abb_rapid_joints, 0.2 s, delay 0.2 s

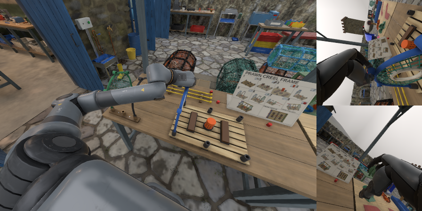R joints -27 27 44 139 48 -47 1, 421 -528 332, 65 -15 -74, 73 -15 67, 52, tips 16 0 124, 28 92 125, 6 44 75, -13 40 66. L joints 36 62 -39 128 38 -40 -9, 600 81 317, 72 -3 -69, -22 94 -27, 1, tips 16 -32 123, 24 -55 124, 6 -45 63, -14 -43 56. Torso joints 703. Base. Camera 122 33 656, 61 28 -74, 42 -91 0
T_ROB_R: MoveAbsJ [-27.5,27.0,44.0,139.4,47.9,-47.1,1.0], vmax, fine, tool0;
T_ROB_R: g_MoveTo 51.6;
T_ROB_R: Set_thumb [16.4,-0.2,123.8];
T_ROB_R: Set_index [27.7,91.9,125.0];
T_ROB_R: Set_middle [5.6,44.0,74.9];
T_ROB_R: Set_ring [-13.1,39.9,66.4];
T_ROB_L: MoveAbsJ [36.0,61.9,-39.5,128.0,37.7,-40.1,-9.2], vmax, fine, tool0;
T_ROB_L: g_MoveTo 1.0;
T_ROB_L: Set_thumb [16.0,-32.5,122.7];
T_ROB_L: Set_index [24.2,-54.8,124.2];
T_ROB_L: Set_middle [5.6,-45.3,63.1];
T_ROB_L: Set_ring [-13.6,-43.3,56.1];
Set_torso [702.9];
Set_base [0.0,0.0,0.0];

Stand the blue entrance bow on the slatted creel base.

T_ROB_R: MoveAbsJ [-27.5,27.0,44.0,139.5,47.9,-47.1,1.0], vmax, fine, tool0;
T_ROB_R: g_MoveTo 51.7;
T_ROB_R: Set_thumb [16.6,0.2,123.8];
T_ROB_R: Set_index [27.6,92.1,125.0];
T_ROB_R: Set_middle [5.6,44.0,75.0];
T_ROB_R: Set_ring [-13.1,39.9,66.5];
T_ROB_L: MoveAbsJ [34.8,61.2,-40.1,127.5,36.1,-39.2,-9.2], vmax, fine, tool0;
T_ROB_L: g_MoveTo 0.0;
T_ROB_L: Set_thumb [20.1,-50.3,116.8];
T_ROB_L: Set_index [23.2,-37.7,116.3];
T_ROB_L: Set_middle [5.6,-45.3,63.0];
T_ROB_L: Set_ring [-13.4,-43.3,56.2];
